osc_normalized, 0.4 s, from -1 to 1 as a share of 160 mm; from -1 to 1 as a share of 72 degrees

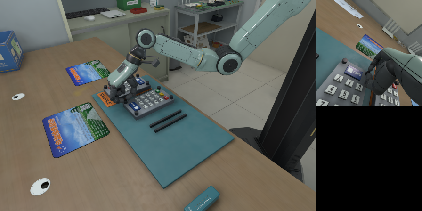R 747 52 40, -1 0 -100, 91 42 0, 0, tips 22 42 129, 24 69 131, 8 53 81, -13 49 72. Base. Camera 656 705 522, -6 -78 -62, -100 9 -2

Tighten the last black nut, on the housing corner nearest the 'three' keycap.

[-0.003, -0.003, 0.000, 0.005, -0.002, -0.416, 1.00, 0.000, 0.000, 0.000, 0.000, 0.000, 0.000, 0.000, 0.007, -0.018, 0.000, 0.005, -0.018, 0.000, 0.000, 0.000]
